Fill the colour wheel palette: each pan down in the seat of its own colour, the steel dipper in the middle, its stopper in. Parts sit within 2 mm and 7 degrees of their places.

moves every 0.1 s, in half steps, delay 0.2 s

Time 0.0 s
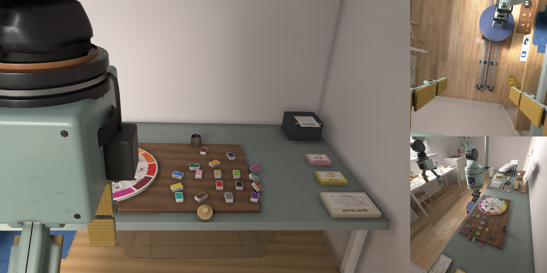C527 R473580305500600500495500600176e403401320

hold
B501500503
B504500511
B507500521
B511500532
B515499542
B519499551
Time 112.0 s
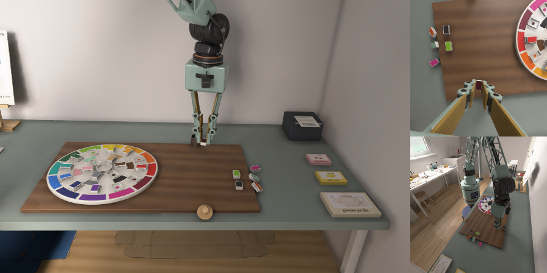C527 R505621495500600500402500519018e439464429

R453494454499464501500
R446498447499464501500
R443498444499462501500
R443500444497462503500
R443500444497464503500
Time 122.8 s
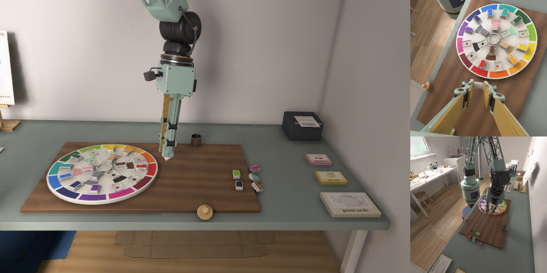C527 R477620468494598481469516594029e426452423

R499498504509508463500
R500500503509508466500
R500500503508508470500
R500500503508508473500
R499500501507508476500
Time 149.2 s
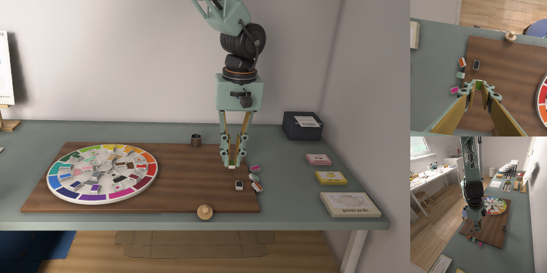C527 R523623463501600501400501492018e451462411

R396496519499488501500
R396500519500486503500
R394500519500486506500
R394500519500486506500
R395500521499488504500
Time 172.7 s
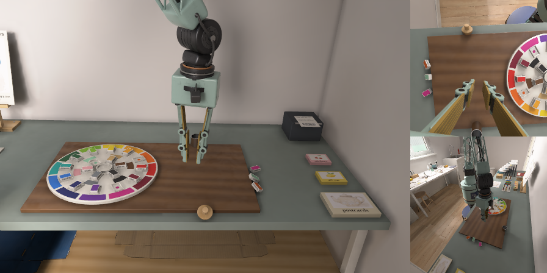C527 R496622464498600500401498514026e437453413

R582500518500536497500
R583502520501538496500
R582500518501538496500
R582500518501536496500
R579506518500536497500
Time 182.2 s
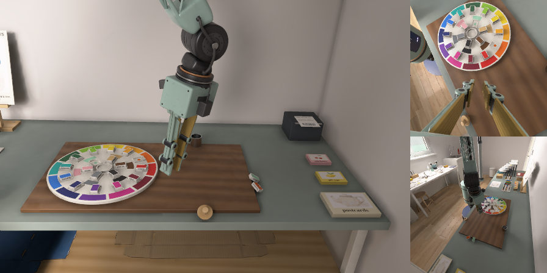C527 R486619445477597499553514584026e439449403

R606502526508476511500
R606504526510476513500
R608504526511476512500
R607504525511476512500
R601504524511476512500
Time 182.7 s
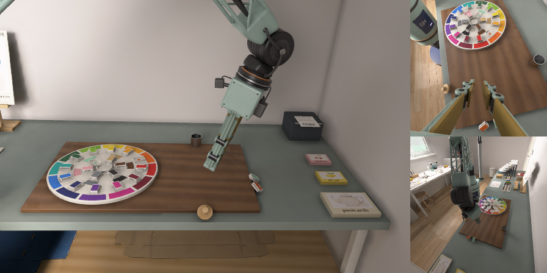C527 R512619451466594498532514594026e462470407

R596506524511476512500
R583508520511476512500
R565514518511480512500
R545522512510484510500
R528530506507488507500
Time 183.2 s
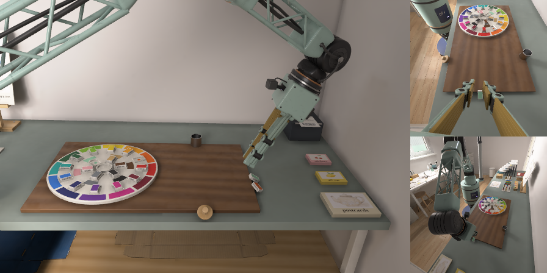C527 R541619458453588496505506600026e483499412

R515534505506494503500
R506534503504498501500
R503526500
R501518501
R500506500
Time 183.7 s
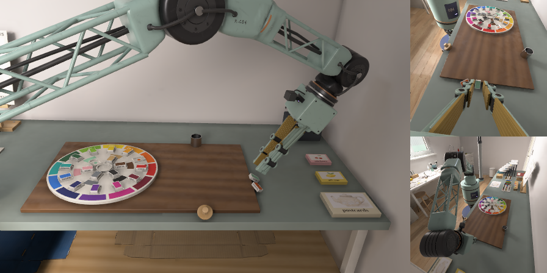C527 R548625460448585497495501600026e491517413

R500502500
hold
hold
hold
R500486500499500499500
R500472500500500494500
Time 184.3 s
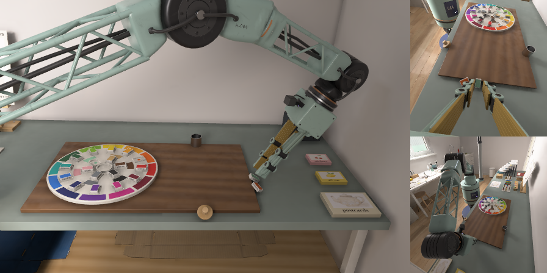C527 R548629460448585497495500600026e492518413

R496468501500500483500
R492476500502500473500
R486484500502498468500
R483490497501498463500
R480494500501500463500
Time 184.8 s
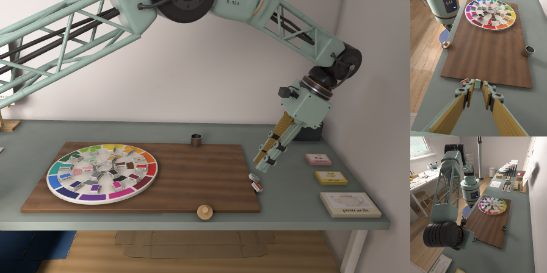C527 R547623460457590498495500600026e485504412

R480496497501500463500
R486500497502500465500
R487502501501498469500
R493508501500498477500
R496514501500500486500
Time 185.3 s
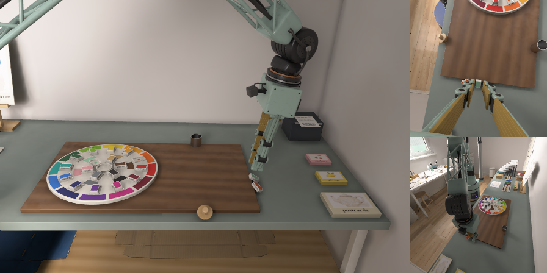C527 R543623460488599499495500600026e466476410

R499514499500500492500
R499512501
R500508500
R500506500
hold
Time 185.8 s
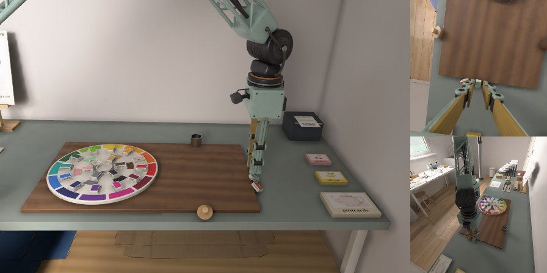C527 R542626460500600500494500600026e460470411

R500500500
hold
hold
R500490500499500501500
R500482500500500506500
R504480499500500517500
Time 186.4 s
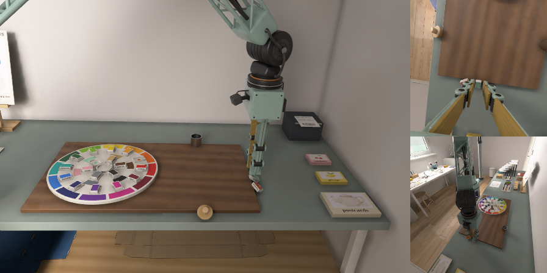C527 R541626460500600500494500600026e461471411

R511486500498500530500
R517494503498500538500
R518498502498500538500
R520500500498502538500
R518504502498502538500
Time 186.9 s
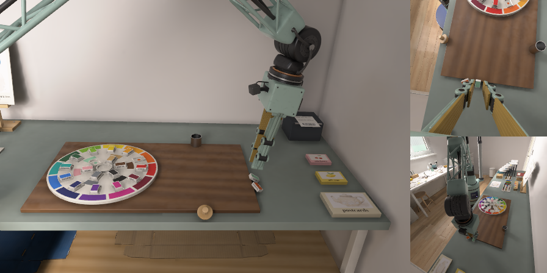C527 R544622460479598498494501600026e469480411

R517510500499500537500
R510514499501500533500
R506522500501500524500
R501526499500500517500
R500526500
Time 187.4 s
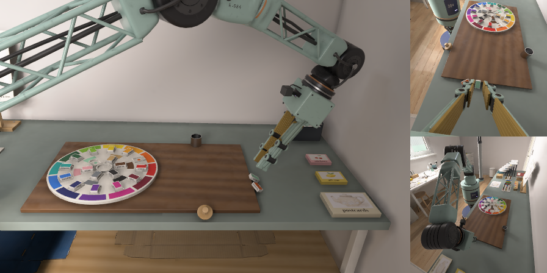C527 R548623460453588497494500600026e488509413

R501524499
R500514500
R500510500
hold
hold
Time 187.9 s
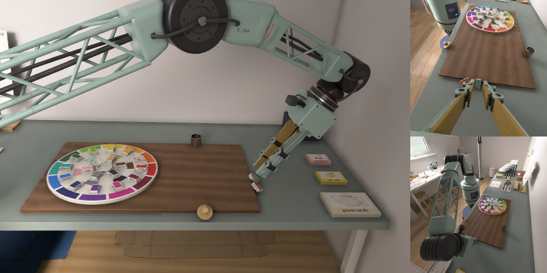C527 R549628460447584497494500600026e493521414

hold
R500486500
R500472500500500497500
R497470500502500484500
R493478498502500473500
R487482498501500466500
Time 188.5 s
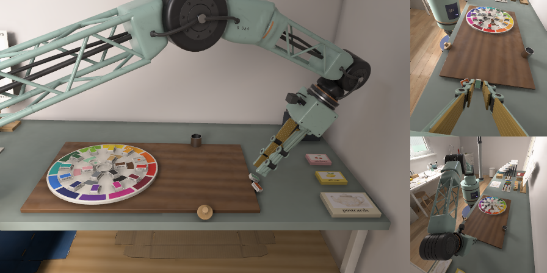C527 R548627460447585497494500600026e492519413

R484488498501502463500
R480492500502500462500
R480494500502500462500
R483498500501500463500
R489502497501500466500
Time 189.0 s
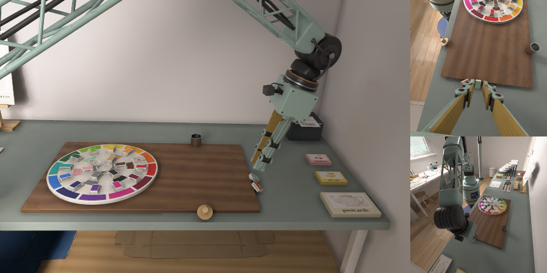C527 R545623460469595499495500600026e475488411

R492508500502500473500
R497512500500500483500
R499514501499500490500
R499514501
R500510500
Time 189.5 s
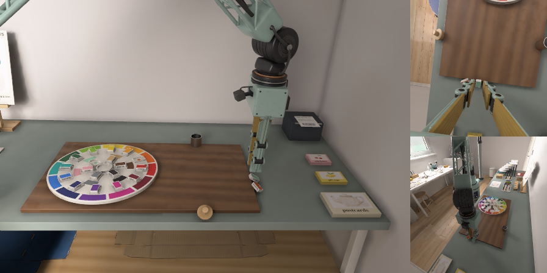C527 R542624459498600500495499600026e461471410

hold
R500502500
hold
hold
hold
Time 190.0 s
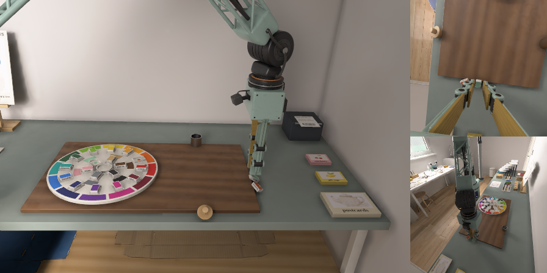C527 R542627460500600500495500600026e461471411

R500512500500498500500
R499524501
R499528501
R500520500
R501512499
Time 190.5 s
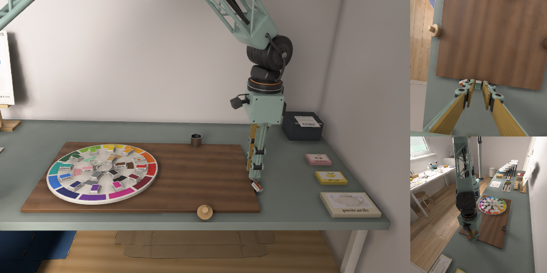C527 R542630460500600500494500600026e462472411

hold
R500500500
R500500500500500500488
hold
hold
hold
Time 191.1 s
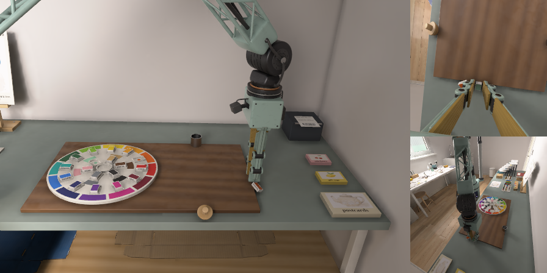C527 R542632460500600500494500600026e463474412

hold
R500500500500500500494
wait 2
R500466500
R500438500
R499450501
R493494501
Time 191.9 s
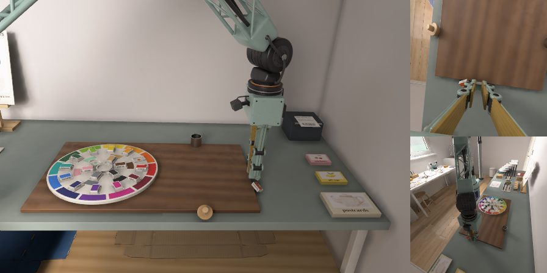C527 R542628460500600500494500600018e462473411

R462516498
R432516496
R448516498
R479516498
R500514500
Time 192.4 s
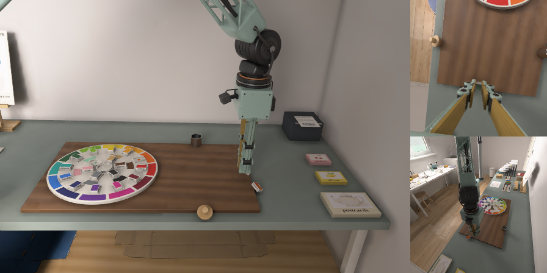C527 R534626459500600500494500600018e457467411

R503508500500500503515
R503504500
hold
hold
hold
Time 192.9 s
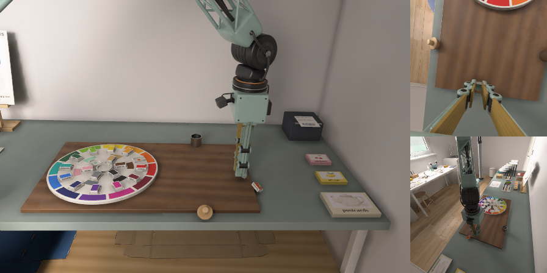C527 R532629459500600500494500600018e457467411

hold
hold
hold
hold
hold
R500498500
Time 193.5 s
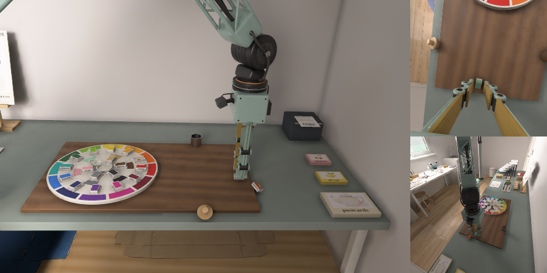C527 R532629459500600500494500600033e457467411

R500490500
R500480500
R500478500
R500480500
R500488500
R499494499
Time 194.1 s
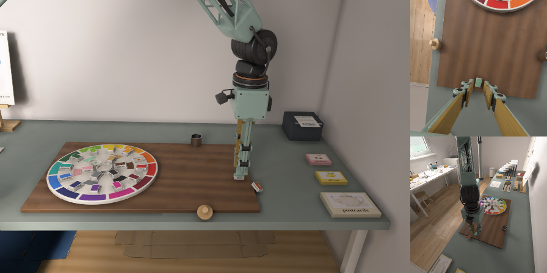C527 R532625459500600500494500600033e455465410

hold
R500500500
hold
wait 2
R497514500500506500493
R494526500500512500500
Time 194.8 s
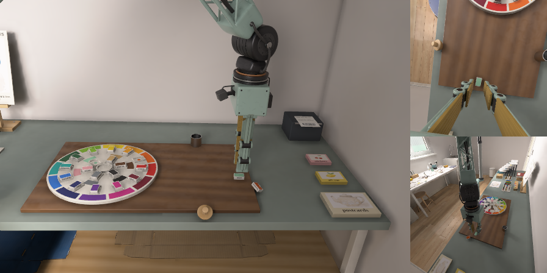C527 R532624459500600500494500600033e455465410

R497530500500510500500
R500520500
R501516501
R500514500
R500508500
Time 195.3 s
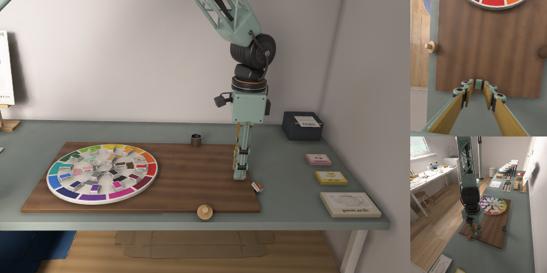C527 R531629459500600500500500600033e456467411

R500504500
hold
R500502500500500500488
hold
hold
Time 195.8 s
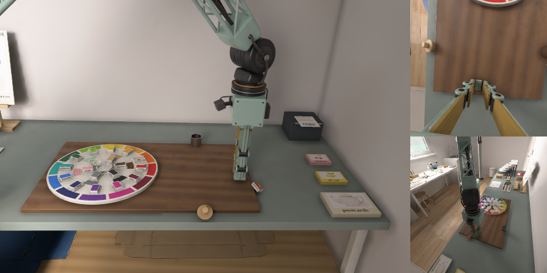C527 R531631459500600500500500600026e457468412

hold
R500500500500500500494
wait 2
R500478500
R497458500500502500500
R477454500500510500500
R456466503500516500500
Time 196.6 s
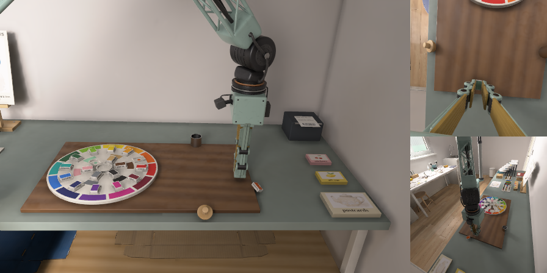C527 R531630459500600500500500600018e456467411

R426480507500518500500
R405486508499518501500
R392494507499518501500
R388496508499518504500
R388500508499518504500
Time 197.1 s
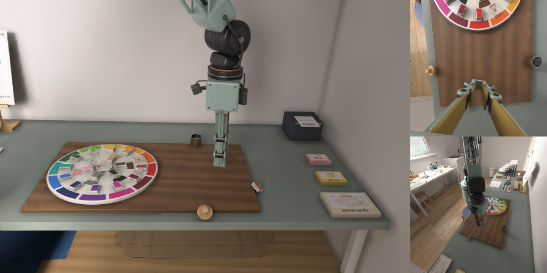C527 R516622460502600501514499599018e445456410

R388502508500520506500
R387500509501520504500
R387498509500518506500
R385500508499518504500
R388500508499518504500
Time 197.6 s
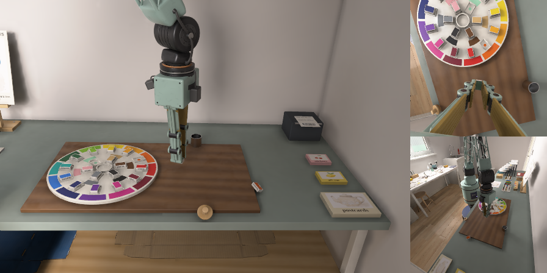C527 R483621463502600501533499594018e428446411

R388500508500518506500
R388500508500518506500
R388502508501518504500
R388500508501518504500
R397502508500518506500
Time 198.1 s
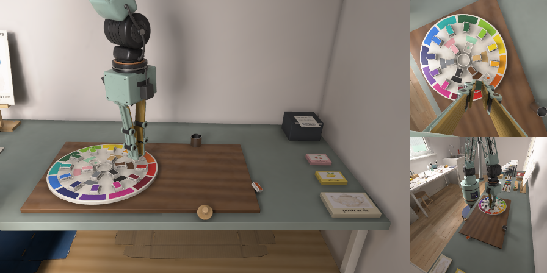C527 R452621465502600500549499587018e411439413

R408506508500518506500
R428510506500518506500
R445512503500516506500
R465514504500510506500
R479512504500506503500
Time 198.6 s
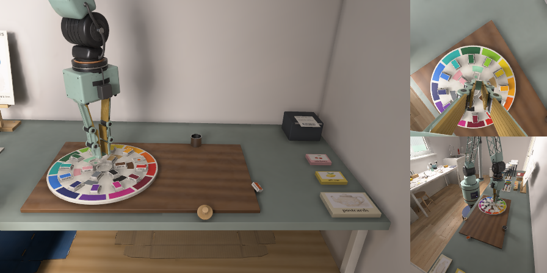C527 R428623467502600500563499577018e397436416

R490508501
R497504500
hold
hold
hold
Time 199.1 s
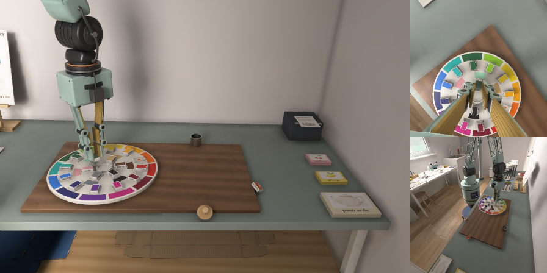C527 R424625467500600500566500575018e396436418

R501506501500502500500
R501510501
R501512501
R500510500
R500510500
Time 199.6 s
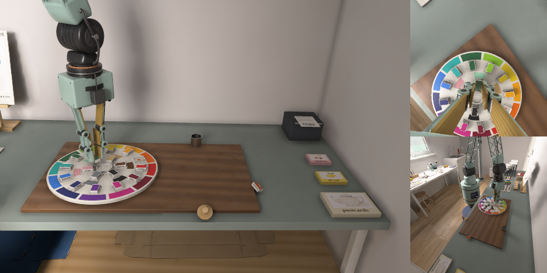C527 R424626467500600500567500574018e396437419

R500508500
hold
R500502500
hold
hold
R500502500500500500510
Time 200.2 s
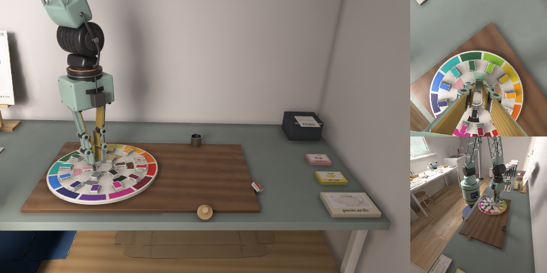C527 R424628467500600500567500574018e397438421

R500502500500500500508
hold
hold
R500492500
R500478500
R499468499
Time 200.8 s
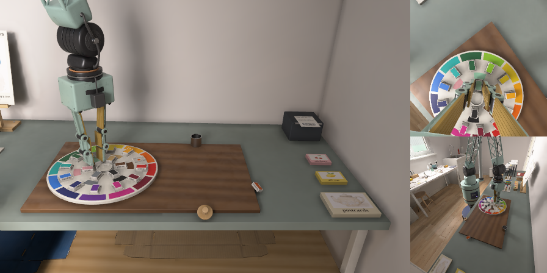C527 R424629467500600500567500574026e398438421

R500466500500498500500
R510474499499490504509
R530484496500480508500
R555492491500474511500
R579496487500472511500
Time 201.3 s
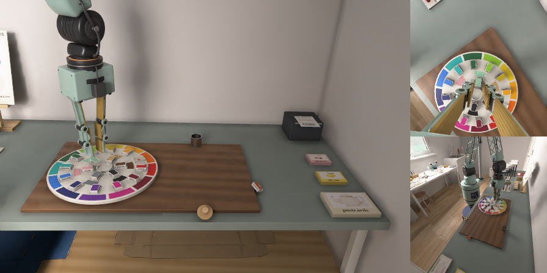C527 R425621467499600500563501578027e395435415

R596500485500472511500
R604502483500472511500
R606500483501472510500
R606502483503472509500
R605500482503472509500
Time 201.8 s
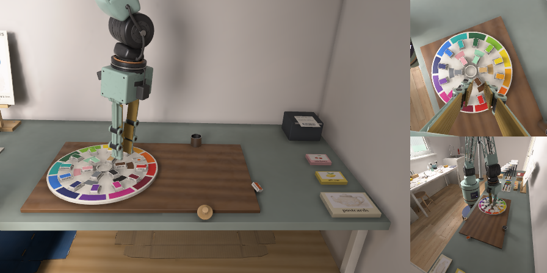C527 R449620463487599499540506592035e412439413

R605502482503470509500
R605502482506470509500
R606502483506472509500
R606502483506474509500
R605504485506472509500
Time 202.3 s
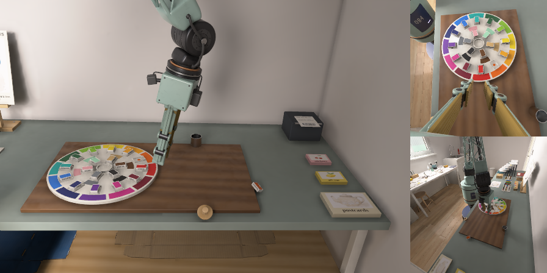C527 R475620459477597498515505599035e434449411

R604502483507472507500
R605502485507474507500
R606502483508474509500
R606504483508472509500
R604504483508472509500
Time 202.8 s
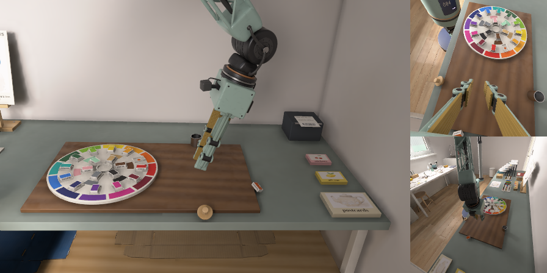C527 R506619454466594497487498599035e455464409

R605502485508474509500
R601502486510474510500
R592504486513474510500
R575508489511476509500
R560512493510478507500
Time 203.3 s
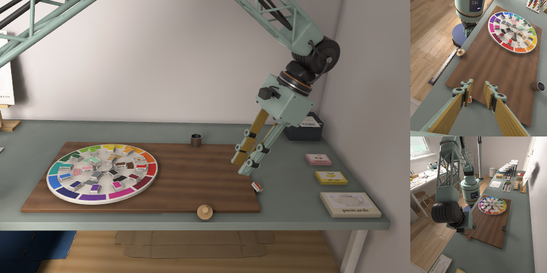C527 R534619449457590496463486592035e476485407

R541520496508482506500
R526526498506488506500
R511528500503494503500
R504526501
R501520501
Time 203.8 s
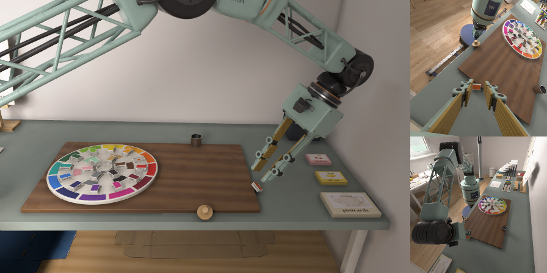C527 R547624447450587495450476583035e489505406

R501512501
R499506501
hold
hold
hold
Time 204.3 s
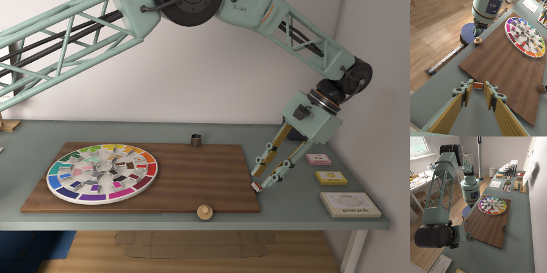C527 R547628447451587495449476583035e490508407

R497504500501498507500
R494508500503498511500
R494516500503498509500
R490514498
R492514500
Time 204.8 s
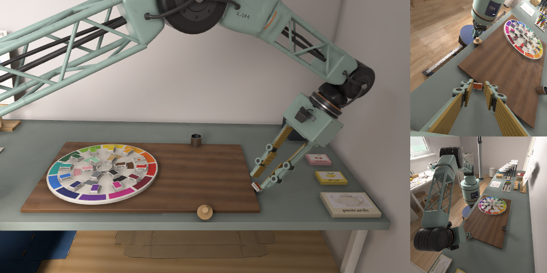C527 R547629447447585496450473582035e491511407

R493510498
R494506500
R497504500
hold
hold
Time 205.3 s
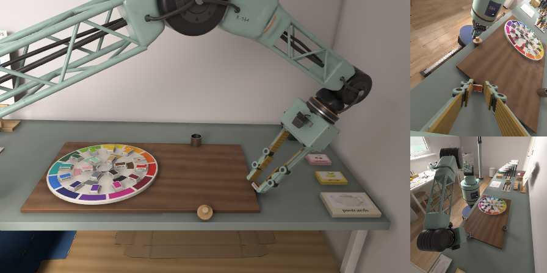C527 R545632447446584496450472582035e492512407

R500500500499500501490
hold
R500500500500500500500
R500498500
hold
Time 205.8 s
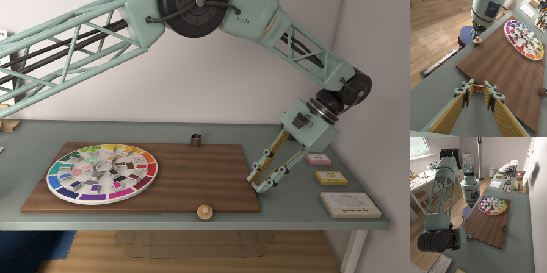C527 R545632447446584495450472582030e492512407

R500500500500500500494
R500500500
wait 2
R500470500
R497442500503496497500
R484436504510484493500
